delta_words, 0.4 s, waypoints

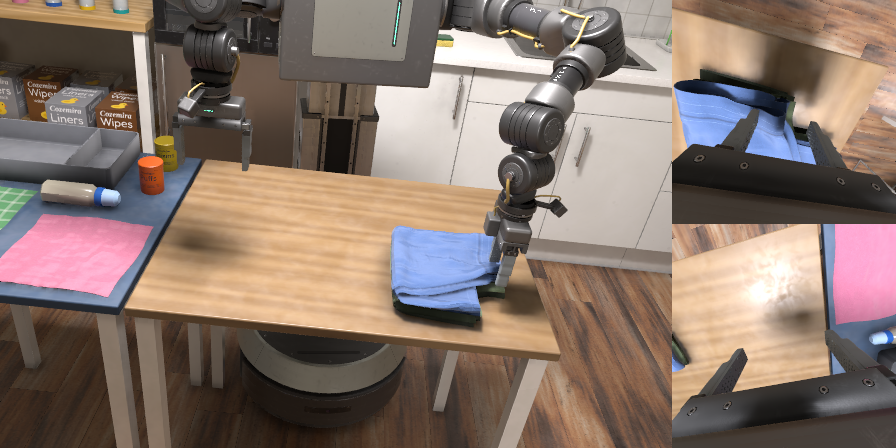R -183 511 1017, 0 100 0, -100 0 5, 109. L 370 655 943, 0 100 0, -6 0 -100, 68. Base. Camera 723, 5 53 85, 100 -9 0

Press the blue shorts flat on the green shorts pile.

R right 0 tipaway 0 L down 13 tipnear 1 close 8 B500500500
